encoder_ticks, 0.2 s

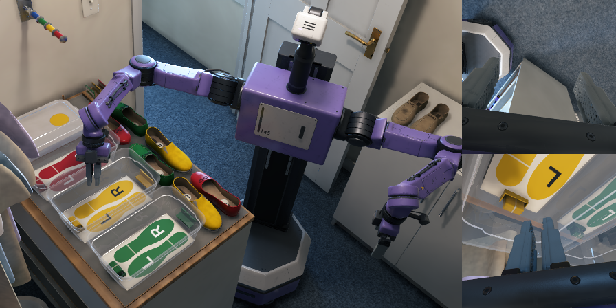R joints 126 88 63 92 -56 -88 11, 525 -513 963, 41 13 -90, -32 95 0, 13. L joints 155 80 38 115 -36 -120 -18, 418 379 979, 0 0 -100, 100 0 0, 94. Torso joints 672. Base. Camera 1414 84 2204, -68 -13 -72, -30 95 11
3479,3046,2767,3096,1408,1041,2178,13,3808,2954,2479,3359,1643,688,1844,94,672,0,0,2048

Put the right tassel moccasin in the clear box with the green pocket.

3495,3083,2778,3104,1481,959,2062,13,3808,2954,2479,3359,1643,688,1845,94,672,0,0,2048
